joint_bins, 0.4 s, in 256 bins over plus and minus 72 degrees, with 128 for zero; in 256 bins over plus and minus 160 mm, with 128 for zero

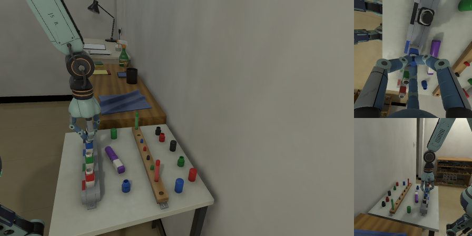R joints -7 18 133 -2 22 23, 338 42 105, 1 0 -100, 97 -26 1, 7, tips 0 -10 145, 10 7 145, -10 6 145. Torso joints 289. Base. Camera 375 -611 519, 36 81 -46, 93 -35 11

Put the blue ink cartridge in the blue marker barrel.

128 126 128 128 130 128 28 128 106 140 154 143 146 101 144 147 128 128 128 128
